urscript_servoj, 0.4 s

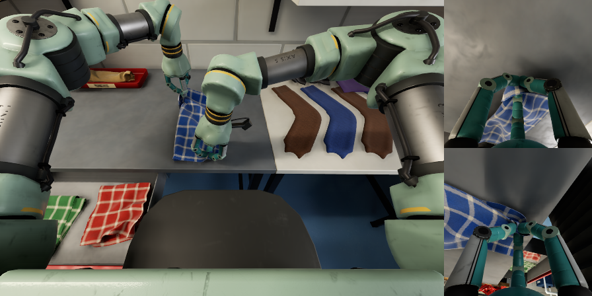R joints 105 15 -101 114 -104 79 88, 394 42 801, 1 21 -98, -98 21 3, 3, tips 0 -11 144, 8 3 142, -8 5 142. L joints 105 16 -110 56 -104 97 -22, 663 154 832, 12 2 -99, 87 -49 9, 0, tips 0 9 143, 6 1 141, -6 -4 142. Torso joints 173. Base. Head 0 52. Camera 102 1 1201, 62 0 -79, 0 -100 0
servoj([1.8315, 0.2611, -1.7548, 1.9957, -1.8197, 1.3715, 1.5373]) # right
rq_move(250) # right
set_thumb([0.000, -0.011, 0.144]) # right
set_index([0.008, 0.003, 0.142]) # right
set_middle([-0.008, 0.005, 0.142]) # right
servoj([1.8314, 0.2778, -1.9160, 0.9687, -1.8197, 1.6971, -0.3856]) # left
rq_move(255) # left
set_thumb([0.000, 0.009, 0.143]) # left
set_index([0.006, 0.001, 0.141]) # left
set_middle([-0.006, -0.004, 0.142]) # left
set_torso([0.173])
set_base([0.000, 0.000, 0.0000])
set_head([-0.0006, 0.9017])

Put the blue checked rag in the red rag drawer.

rq_move(224) # right
set_thumb([0.000, 0.010, 0.130]) # right
set_index([-0.018, -0.010, 0.122]) # right
set_middle([0.017, -0.009, 0.122]) # right
servoj([1.8037, 0.2351, -1.9211, 0.8578, -1.8017, 1.7126, -0.4588]) # left
rq_move(223) # left
set_thumb([0.000, -0.010, 0.131]) # left
set_index([-0.017, 0.010, 0.123]) # left
set_middle([0.018, 0.010, 0.122]) # left
set_base([0.000, 0.000, -0.0001])
set_head([0.0004, 0.8997])
